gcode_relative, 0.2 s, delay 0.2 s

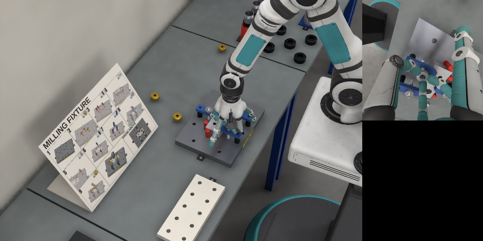R 409 63 92, 0 0 -100, 85 -52 0, 20, tips 0 -18 132, 99 -32 140, 11 15 132, -10 15 132, -89 -29 145. Base. Camera 18 1176 1497, 30 -58 -76, -90 -44 -2

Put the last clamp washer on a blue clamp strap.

G91 G1 X-0.9 Y0.2 Z-4.5 A0.0 B0.0 C0.0 S5.4
